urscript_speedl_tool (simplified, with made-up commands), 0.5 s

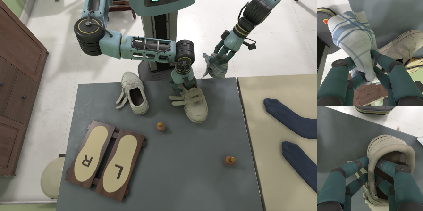R 57 711 392, 1 100 -1, 95 0 30, 1, tips 18 -8 129, 19 9 130, -19 6 130, -19 -8 130. L 210 650 482, -41 89 -20, -16 -29 -94, 0, tips 20 4 132, 19 -10 133, -19 -1 129, -19 11 134. Base. Camera 795, -6 92 39, 100 6 0

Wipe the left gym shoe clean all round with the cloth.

right: speedl(in_tool([0.013, 0.033, 0.048, -0.01, 0.00, 0.08]), a=5)
right: rq_move(255)
right: set_thumb([0.000, 0.000, 0.000])
right: set_index([0.000, 0.000, 0.000])
right: set_middle([0.000, 0.000, 0.000])
right: set_ring([0.000, 0.000, 0.000])
left: speedl(in_tool([0.010, 0.018, 0.154, -0.09, -0.11, 0.01]), a=5)
left: rq_move(255)
left: set_thumb([0.000, -0.006, -0.008])
left: set_index([0.000, 0.008, -0.014])
left: set_middle([0.000, 0.010, -0.012])
left: set_ring([0.000, -0.008, -0.014])
set_base([0.000, 0.000, 0.000])
